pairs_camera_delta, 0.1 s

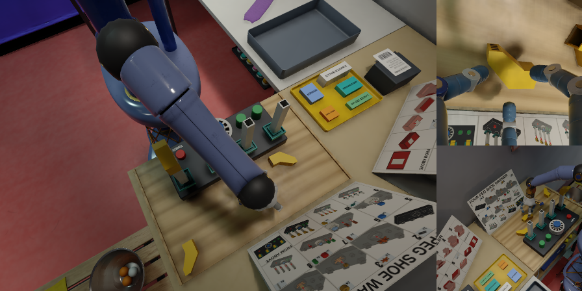R 133 146 645, 25 25 94, 91 -39 -14, 54, tips 0 -35 146, 31 18 146, -30 17 147. Base. Camera 726, -6 -40 -92

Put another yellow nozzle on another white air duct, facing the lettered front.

position x=+1 y=+3 z=+9 grip=-1 index index_x=+0 index_y=+0 index_z=+0 | base forward=+0 left=+0 turn_left=+0.0
